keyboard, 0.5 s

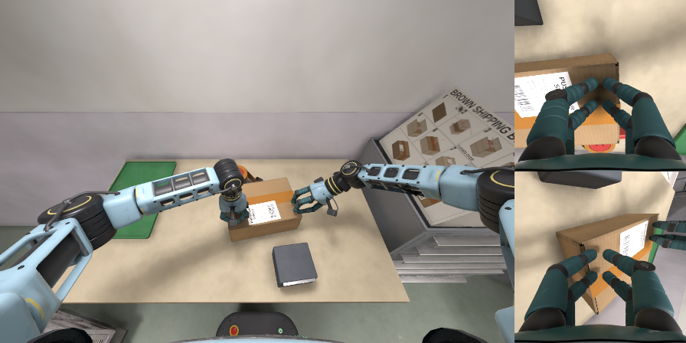R 146 601 352, -68 73 -6, -73 -68 -6, 7, tips 19 -12 131, 19 11 131, -19 11 131, -19 -12 132. L -74 601 312, 0 100 0, -100 0 -9, 6, tips 19 11 132, 19 -11 131, -19 -11 131, -19 11 131. Base. Head 0 50. Camera 726, 0 76 65, 100 0 0

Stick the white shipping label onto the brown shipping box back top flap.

R> d2 r46 w2 z29 thumb 0 2 0 ring 0 4 -1 L> d1 r16 w2 thumb 0 0 -1
